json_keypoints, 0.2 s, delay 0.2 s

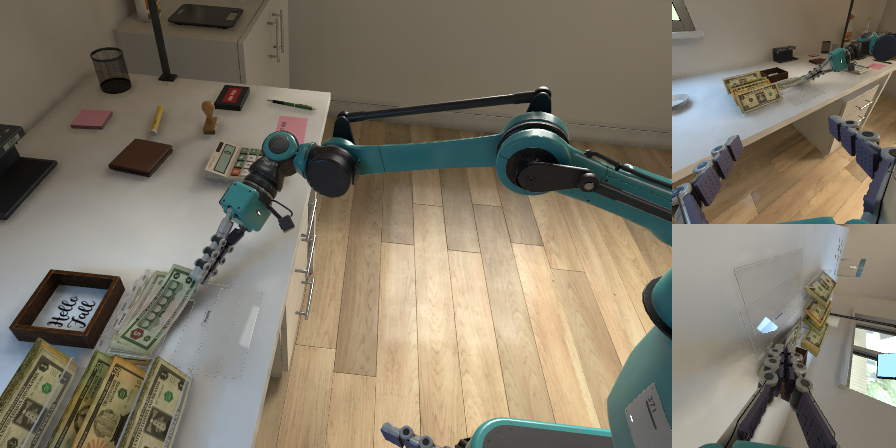R 870 -150 791, 41 79 -45, 26 38 89, 1. L 597 170 866, 79 -51 -34, -49 -86 16, 116. Camera 626 342 1401, 4 -73 -69, -99 -10 5
{"right": {"points": [821.3, -245.2, 844.8, 867.2, -153.8, 781.2, 872.7, -145.8, 800.1]}, "left": {"points": [502.3, 231.5, 906.7, 563.8, 111.8, 876.6, 630.1, 228.5, 855.0]}}

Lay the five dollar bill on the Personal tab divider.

{"right": {"points": [821.4, -245.4, 844.6, 865.4, -156.8, 774.4, 874.5, -143.4, 805.9]}, "left": {"points": [502.2, 231.5, 906.5, 563.8, 111.8, 876.5, 630.1, 228.5, 854.9]}}
